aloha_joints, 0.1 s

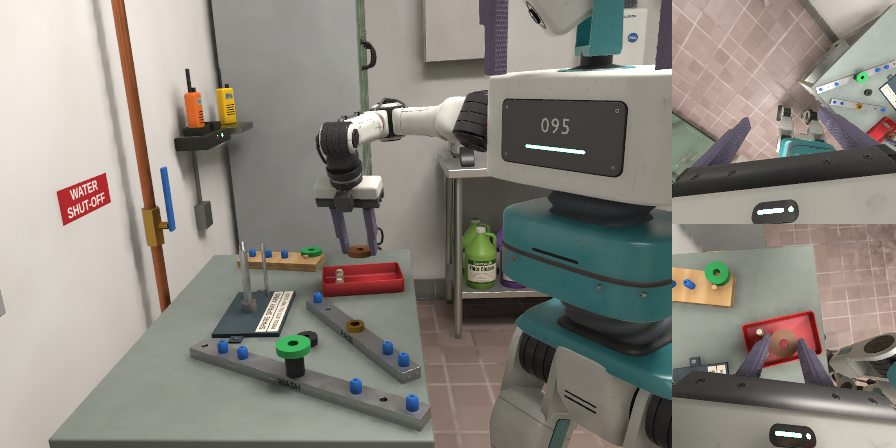R joints 119 95 -122 135 87 -111 0, 217 -429 91, -26 -23 -94, -66 75 0, 51. L joints 155 31 -119 79 141 -111 60, 381 206 456, 0 -1 -100, 29 -96 1, 128. Torso joints 364. Base. Camera 787 524 459, -46 -85 -27, -87 49 -6
[2.712, 0.546, -2.072, 1.386, 2.464, -1.929, 1.054, 1.00, 2.085, 1.664, -2.123, 2.365, 1.511, -1.931, -0.005, 0.40, 0.364, 0.000, 0.000, 0.000]

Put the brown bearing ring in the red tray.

[2.712, 0.546, -2.072, 1.387, 2.463, -1.928, 1.054, 1.00, 1.868, 1.728, -2.060, 2.415, 1.404, -1.832, 0.024, 0.32, 0.364, 0.000, 0.000, 0.000]
